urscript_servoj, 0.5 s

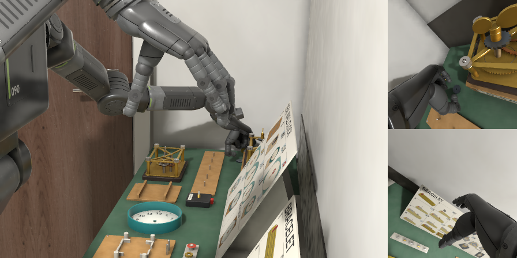R joints 77 69 -37 109 -104 99 -149, 430 -371 434, 0 0 -100, 100 0 0, 96, tips 15 -12 123, 21 106 124, 4 106 125, -13 107 122, -28 104 102. L joints 25 46 1 50 28 -51 21, 465 678 18, 0 0 -100, -71 -70 0, 20, tips 16 -23 107, 17 -72 108, 6 -44 74, -10 -40 66, -21 -39 59. Torso joints 387. Base. Camera 540 -1077 621, -12 95 -28, 99 13 2
servoj([1.3378, 1.2038, -0.6465, 1.9055, -1.8109, 1.7350, -2.5947]) # right
rq_move(0) # right
set_thumb([0.015, -0.012, 0.123]) # right
set_index([0.021, 0.106, 0.124]) # right
set_middle([0.004, 0.106, 0.125]) # right
set_ring([-0.013, 0.107, 0.122]) # right
set_little([-0.028, 0.104, 0.102]) # right
servoj([0.4324, 0.8089, 0.0227, 0.8710, 0.4957, -0.8860, 0.3583]) # left
rq_move(201) # left
set_thumb([0.016, -0.023, 0.107]) # left
set_index([0.017, -0.072, 0.108]) # left
set_middle([0.006, -0.044, 0.074]) # left
set_ring([-0.010, -0.040, 0.066]) # left
set_little([-0.021, -0.039, 0.059]) # left
set_torso([0.387])
set_base([0.000, 0.000, 0.0000])

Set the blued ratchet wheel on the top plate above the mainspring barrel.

servoj([0.4560, 0.7799, 0.0096, 0.7859, 0.4818, -0.8134, 0.3400]) # left
set_thumb([0.017, -0.023, 0.107]) # left
set_base([0.000, 0.000, -0.0002])
